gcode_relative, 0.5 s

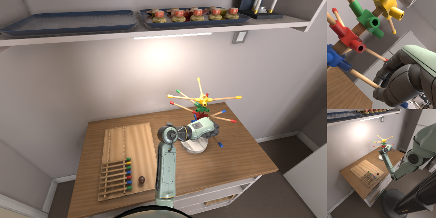R 503 -336 234, -2 -63 -78, 22 -76 61, 5, tips 19 41 149, 30 66 150, 8 66 150, -13 51 67. Base. Head -11 43. Camera 112 -16 821, 72 -14 -68, -19 -98 0

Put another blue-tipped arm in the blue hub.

G91 G1 X9.3 Y1.8 Z-1.7 A0.0 B0.0 C0.0 S0.0
